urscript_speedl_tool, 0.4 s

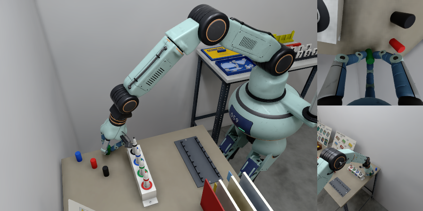R -194 727 632, -34 94 -1, -93 -33 -19, 16, tips 0 -18 145, 14 7 145, -13 8 144. Base. Camera 759, 0 63 77, 100 0 0

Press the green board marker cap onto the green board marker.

speedl(in_tool([0.000, 0.000, -0.001, 0.00, 0.00, 0.00]), a=5)
rq_move(231)
set_thumb([0.000, 0.056, -0.036])
set_index([-0.067, -0.038, -0.056])
set_middle([0.067, -0.038, -0.056])
set_base([0.000, 0.000, 0.000])
